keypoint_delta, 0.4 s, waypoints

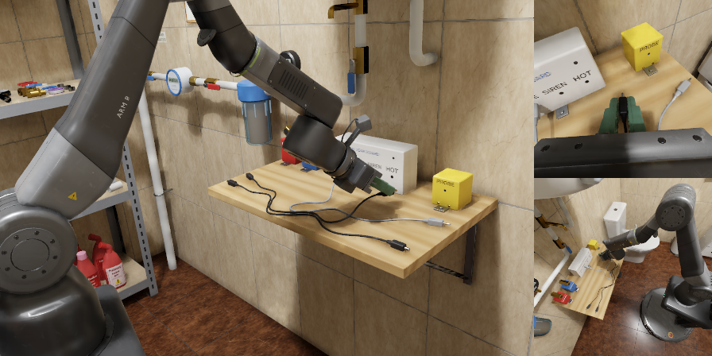R 216 394 893, 73 61 31, 34 7 -94, 12. Base. Camera 445, -3 37 93, 100 8 0

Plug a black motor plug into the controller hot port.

R512501514474497533475496560 B500500500
